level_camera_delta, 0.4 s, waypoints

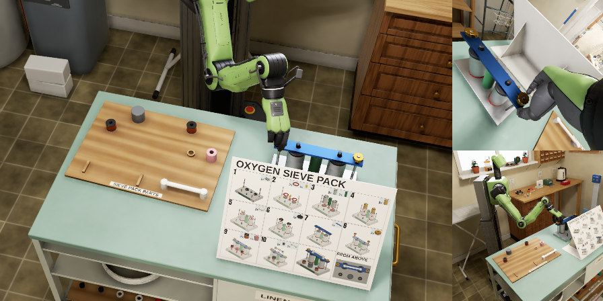R 207 1350 1142, 0 100 0, 17 0 -99, 25, tips 19 18 124, 15 74 125, 7 44 71, -10 40 63. Base. Camera 1500, 3 78 63, 100 -4 0

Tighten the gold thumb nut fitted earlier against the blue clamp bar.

R499500500500500500499t496501500i500499500m500500503r500500502 B500500500
